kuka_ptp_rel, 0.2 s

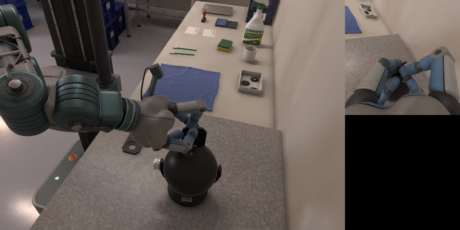R joints -21 -29 32 77 -68 27 85, 290 588 194, -52 67 -54, 85 49 -22, 0, tips 0 -14 160, 21 0 124, 0 1 148, -21 0 124. Torso joints 530. Camera 687 641 594, -72 -19 -66, -28 96 3

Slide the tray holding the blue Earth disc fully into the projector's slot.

PTP_REL {A1 0.29, A2 -0.37, A3 0.19, A4 0.89, A5 0.58, A6 -0.44, A7 -1.12}
